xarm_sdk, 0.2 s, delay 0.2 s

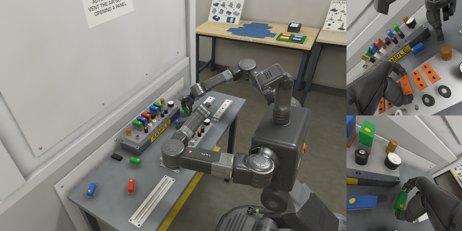R 603 -219 45, 0 0 -100, 85 -52 0, 60, tips 15 10 124, 24 85 126, 6 84 125, -10 40 66, -22 39 60. L 494 -19 52, 0 -2 -100, -100 0 0, 54, tips 15 -11 124, 24 -80 125, 7 -80 125, -10 -43 56, -22 -42 51. Base. Camera -56 893 970, 46 -66 -60, -84 -53 -6
right.set_servo_cartesian([603.2, -219.1, 45.4, 179.8, 0.0, 58.6])
right.set_gripper_position(530)
right.move_thumb(15.0, 9.8, 124.2)
right.move_index(23.8, 85.1, 125.7)
right.move_middle(6.3, 84.1, 125.4)
right.move_ring(-9.8, 40.1, 65.8)
right.move_little(-21.6, 39.5, 59.6)
left.set_servo_cartesian([493.7, -19.1, 51.6, 179.7, -1.2, -89.9])
left.set_gripper_position(477)
left.move_thumb(15.0, -10.7, 124.1)
left.move_index(24.1, -79.7, 125.2)
left.move_middle(6.5, -79.6, 125.5)
left.move_ring(-9.9, -43.4, 55.6)
left.move_little(-21.8, -41.9, 50.8)
base.move(0.0, 0.0, 0.0)

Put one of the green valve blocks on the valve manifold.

right.set_servo_cartesian([602.5, -218.7, 41.0, 179.8, 0.1, 58.6])
right.set_gripper_position(330)
right.move_thumb(15.8, 29.8, 122.4)
right.move_index(23.0, 73.2, 124.8)
right.move_middle(6.3, 72.0, 123.8)
right.move_ring(-9.8, 40.1, 65.2)
right.move_little(-20.6, 39.5, 58.6)
left.set_servo_cartesian([493.6, -19.0, 44.1, 179.7, -1.1, -89.9])
left.set_gripper_position(341)
left.move_thumb(15.9, -21.8, 123.1)
left.move_index(23.1, -74.7, 125.1)
left.move_middle(6.4, -74.7, 124.5)
left.move_ring(-10.0, -43.7, 55.4)
left.move_little(-21.5, -41.9, 50.9)
base.move(0.1, 0.0, 0.0)
